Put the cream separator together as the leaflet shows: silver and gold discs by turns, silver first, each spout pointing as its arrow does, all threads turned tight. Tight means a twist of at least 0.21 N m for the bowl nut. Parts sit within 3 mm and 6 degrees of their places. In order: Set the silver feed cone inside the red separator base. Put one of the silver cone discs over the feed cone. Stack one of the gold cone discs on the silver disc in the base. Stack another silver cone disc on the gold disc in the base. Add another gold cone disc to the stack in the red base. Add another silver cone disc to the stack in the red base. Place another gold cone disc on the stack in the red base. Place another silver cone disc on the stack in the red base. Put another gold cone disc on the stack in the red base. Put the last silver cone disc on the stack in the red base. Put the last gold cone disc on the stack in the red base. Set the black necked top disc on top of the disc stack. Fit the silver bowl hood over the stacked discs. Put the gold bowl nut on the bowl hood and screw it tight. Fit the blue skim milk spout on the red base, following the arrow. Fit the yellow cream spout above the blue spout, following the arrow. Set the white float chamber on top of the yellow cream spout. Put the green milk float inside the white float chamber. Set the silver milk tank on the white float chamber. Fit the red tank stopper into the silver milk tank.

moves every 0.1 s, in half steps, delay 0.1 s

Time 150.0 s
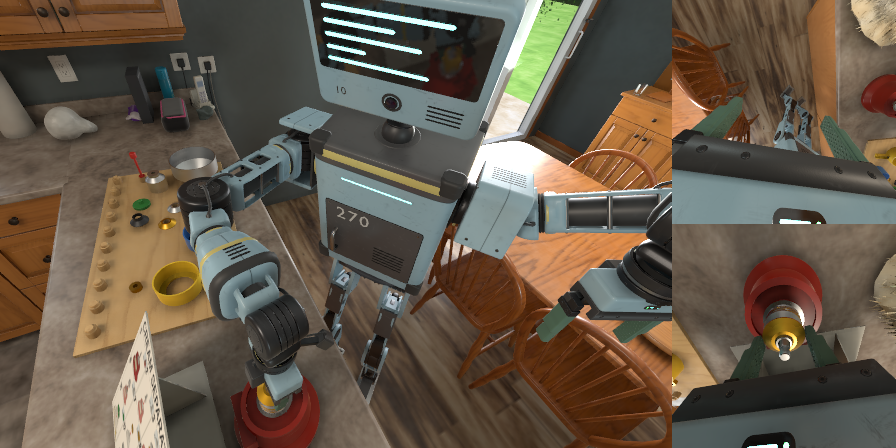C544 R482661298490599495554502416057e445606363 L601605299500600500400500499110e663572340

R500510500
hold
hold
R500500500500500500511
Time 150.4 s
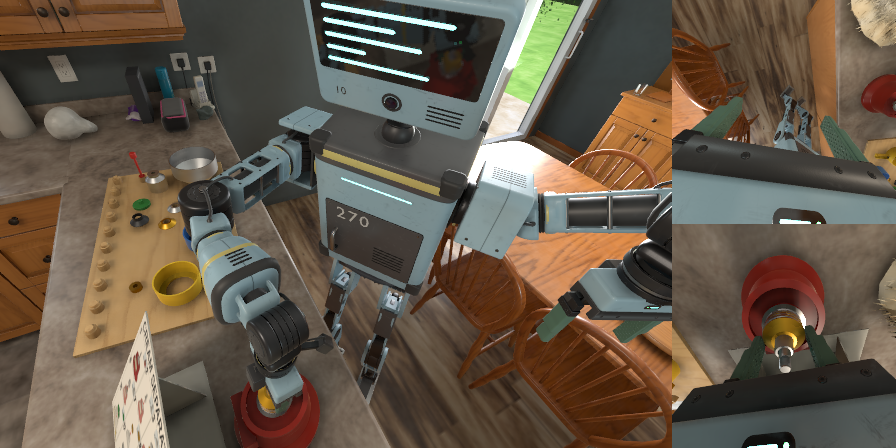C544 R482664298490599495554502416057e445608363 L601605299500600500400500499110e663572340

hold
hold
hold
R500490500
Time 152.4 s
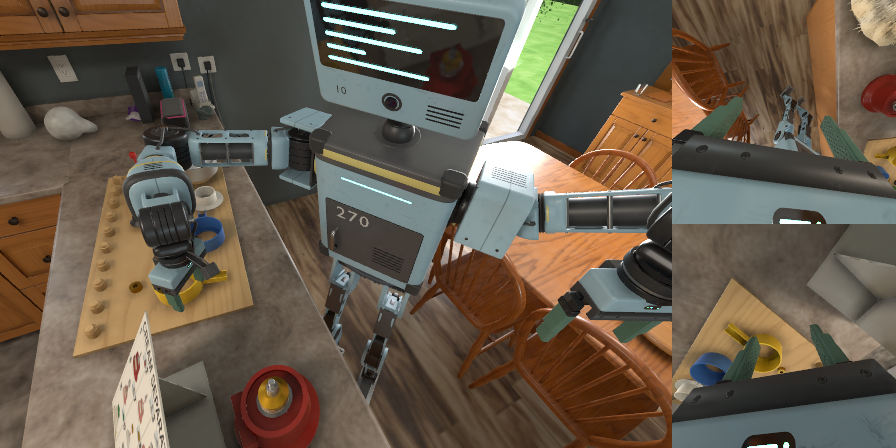C544 R428654347493600503472501404071e407605414 L601605299500600500400500499110e663572340

R419522596499558498500
R422522598499558498500
R425522599499558498500
R428522600499558498500
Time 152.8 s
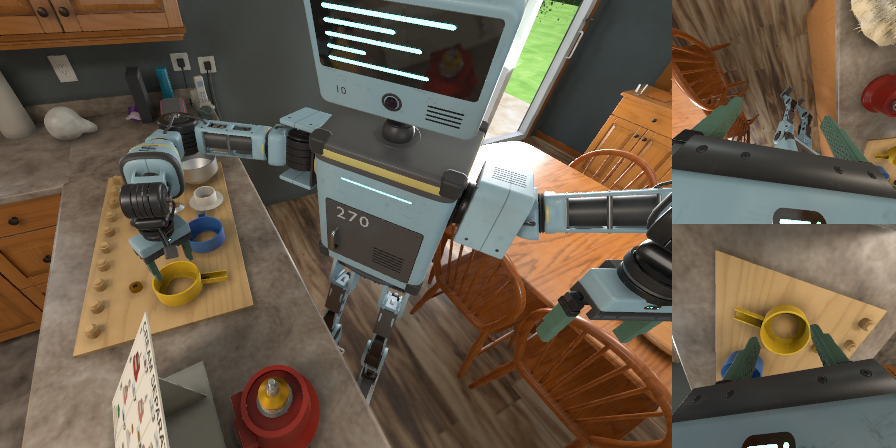C544 R413658366496600504438500421071e404608439 L601605299500600500400500499110e663572340

R429522602499558498500
R432522604499558498500
R434522608497558499500
R435522610497558499500
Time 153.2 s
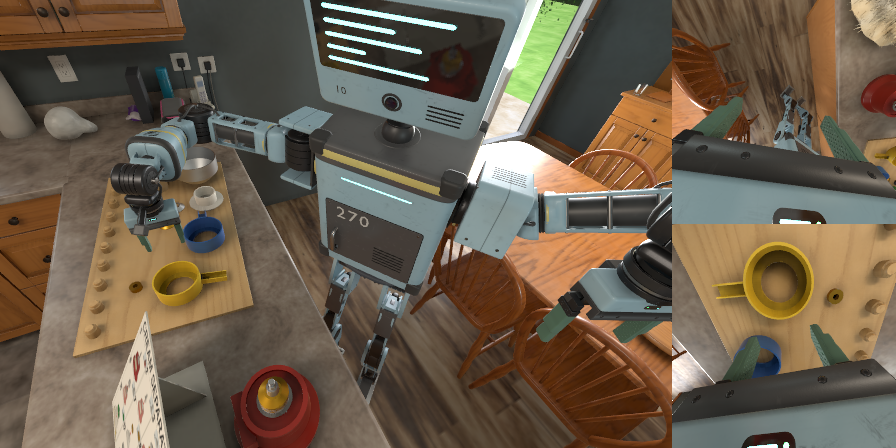C544 R397664392499600504408501460071e408611462 L601605299500600500400500499110e663572340

R436524612497556499500
R439524612498552501500e544512576
R442524615500550500500e544514568
R445522616498548501500e544510560
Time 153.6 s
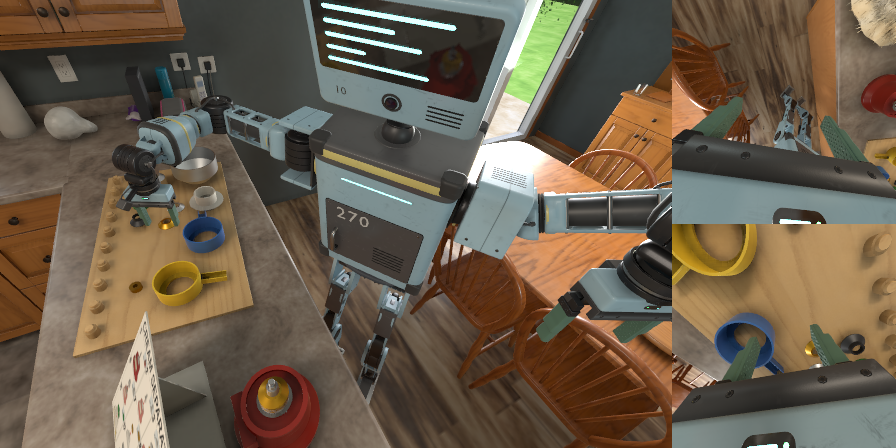C544 R385668414500600502400500496071e418613481 L601605299500600500400500499110e663573339

R446522618498544501500e544504556
R451528619500540500500e543506548
R453528619498536501500e539504541
R458538611500530500500e532504531
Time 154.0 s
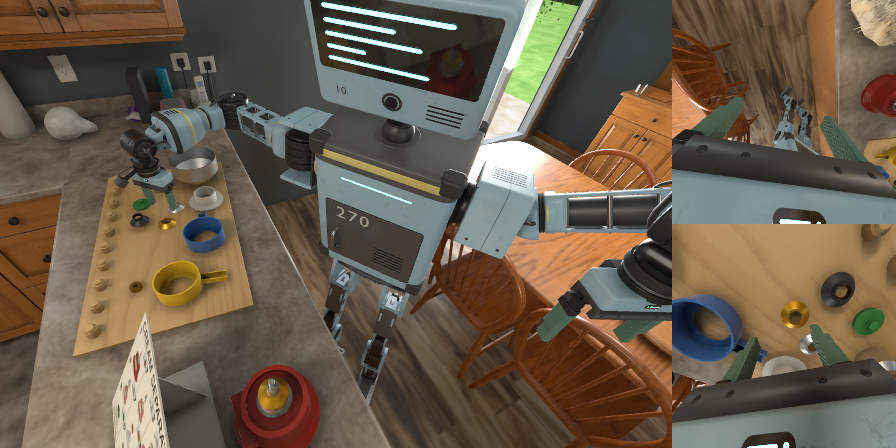C544 R373674443501600500406501533071e428615493 L601605299500600500400500499110e663572340

R466544596501524502500e522506520
R477548568501516502500
R488544533
R496530509
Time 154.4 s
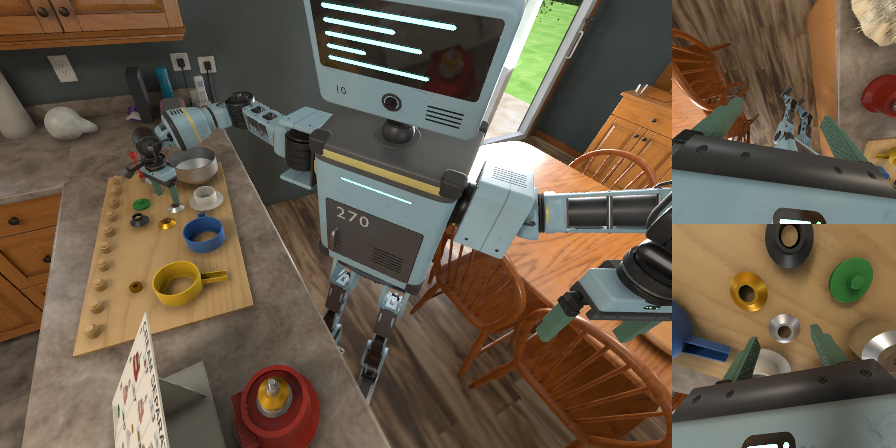C544 R368683460501600500412500547071e433616498 L601605300500600500400500499110e663572339

R498518501
hold
R500502500
hold
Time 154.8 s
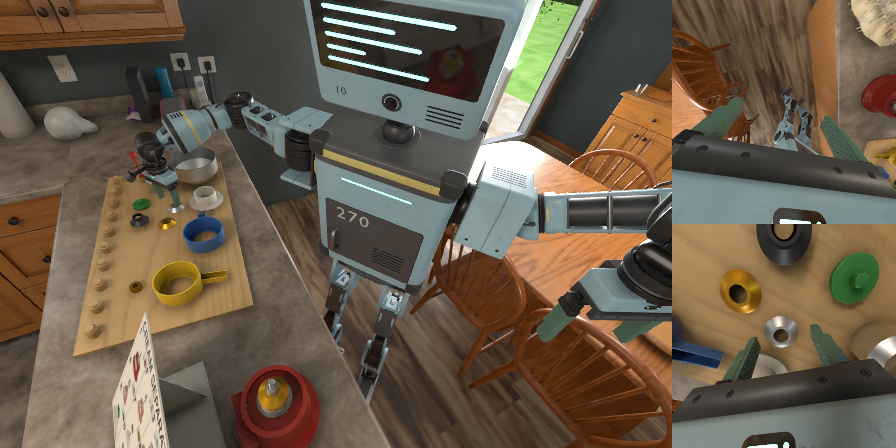C544 R367687462500600500412500548071e432616497 L601605299500600500400500499110e663572340

hold
R509512504
R515526508
R514532509
R505532506498502501500e504510503
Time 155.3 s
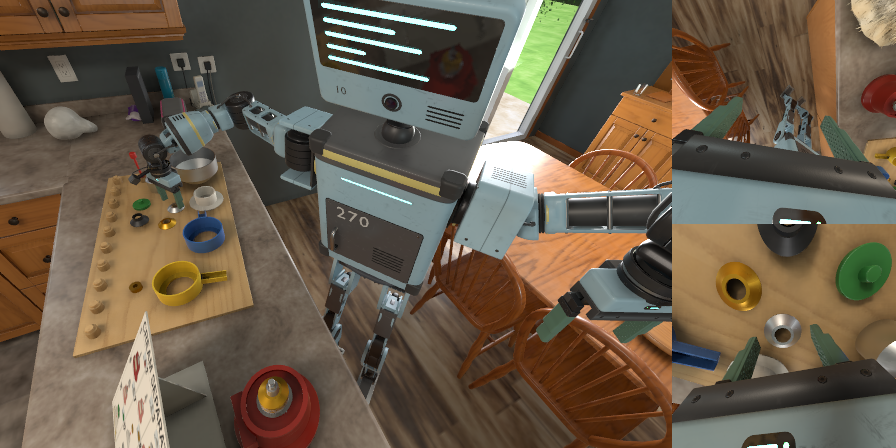C544 R369691463500600500412500547071e433616498 L601605299500600500400500499110e663572339

R501528502e500512500
R500522500500500500500
R499512498
R500506500
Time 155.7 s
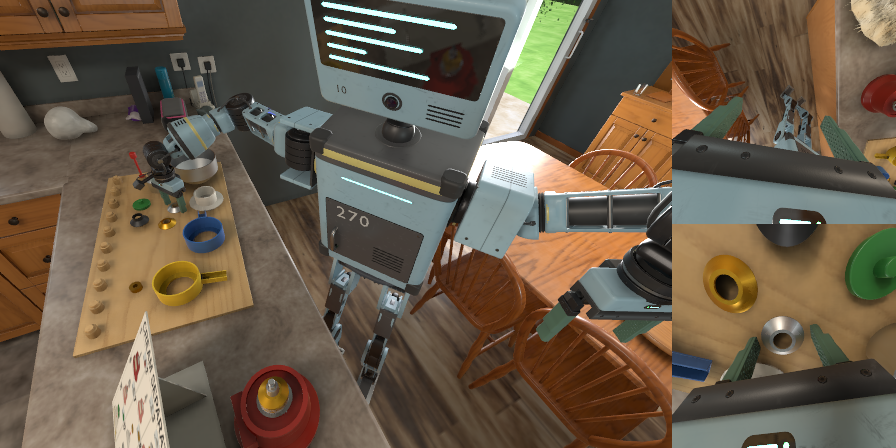C544 R370696463500600500412500548071e433618498 L601605299500600500400500499110e663572340

hold
hold
hold
R500506500500500500481
hold
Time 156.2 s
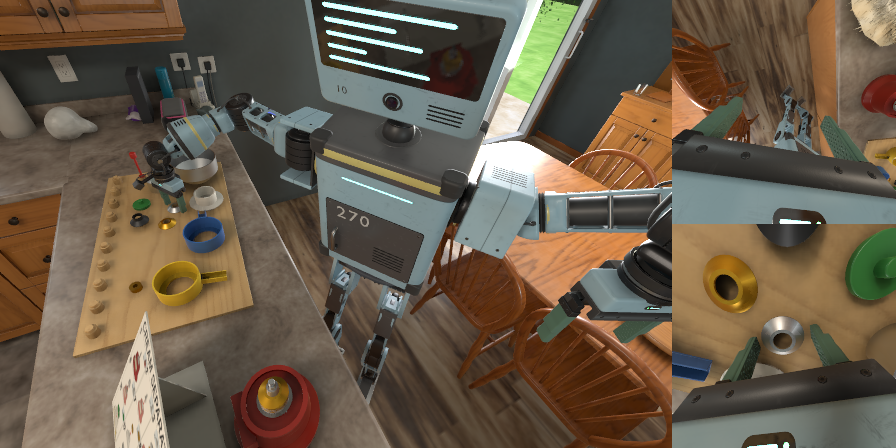C544 R370696463500600500412500548069e433618498 L601605299500600500400500499110e663572340

hold
hold
R500496500
R500476500
R504452487
